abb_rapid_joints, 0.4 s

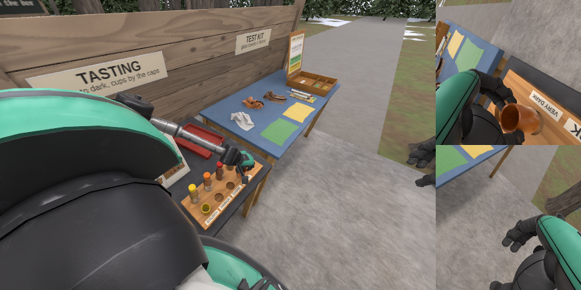R joints 81 48 -71 107 -120 79 -131, 519 -135 422, 0 0 -100, 99 14 0, 50, tips 15 14 124, 24 79 125, 6 79 126, -10 40 66, -21 39 59. L joints 56 64 -97 107 17 -41 57, 442 267 105, 8 21 -97, -94 34 -1, 33, tips 15 -22 124, 24 -70 125, 6 -70 125, -10 -43 56, -22 -42 51. Torso joints 456. Base. Head 45 45. Camera 58 58 697, 50 50 -71, 71 -71 0
T_ROB_R: MoveAbsJ [81.5,48.1,-70.7,107.4,-119.5,79.4,-130.7], vmax, fine, tool0;
T_ROB_R: g_MoveTo 50.4;
T_ROB_R: Set_thumb [15.4,13.7,124.5];
T_ROB_R: Set_index [23.6,79.1,125.4];
T_ROB_R: Set_middle [6.1,79.0,125.7];
T_ROB_R: Set_ring [-10.1,40.0,65.9];
T_ROB_R: Set_little [-21.1,39.5,59.0];
T_ROB_L: MoveAbsJ [56.3,64.5,-96.5,106.5,16.9,-40.6,56.7], vmax, fine, tool0;
T_ROB_L: g_MoveTo 33.2;
T_ROB_L: Set_thumb [15.4,-21.9,124.3];
T_ROB_L: Set_index [24.3,-70.5,125.3];
T_ROB_L: Set_middle [6.1,-69.6,125.1];
T_ROB_L: Set_ring [-10.5,-43.1,56.0];
T_ROB_L: Set_little [-22.0,-41.7,50.9];
Set_torso [455.6];
Set_base [0.0,0.0,0.0];
Set_head [44.9,45.0];

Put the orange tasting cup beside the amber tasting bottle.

T_ROB_R: MoveAbsJ [81.5,48.1,-70.8,107.4,-119.6,79.4,-130.7], vmax, fine, tool0;
T_ROB_R: g_MoveTo 50.3;
T_ROB_R: Set_thumb [15.5,13.7,124.5];
T_ROB_R: Set_index [23.6,79.9,125.3];
T_ROB_R: Set_ring [-10.2,39.9,65.8];
T_ROB_R: Set_little [-21.5,39.6,58.5];
T_ROB_L: MoveAbsJ [51.9,72.9,-100.0,117.5,4.8,-38.5,61.7], vmax, fine, tool0;
T_ROB_L: g_MoveTo 18.7;
T_ROB_L: Set_thumb [17.4,-42.9,119.2];
T_ROB_L: Set_index [22.6,-60.0,123.2];
T_ROB_L: Set_middle [5.9,-59.3,121.8];
T_ROB_L: Set_ring [-10.7,-43.4,55.8];
T_ROB_L: Set_little [-21.3,-41.0,51.2];
Set_base [0.0,0.2,0.0];
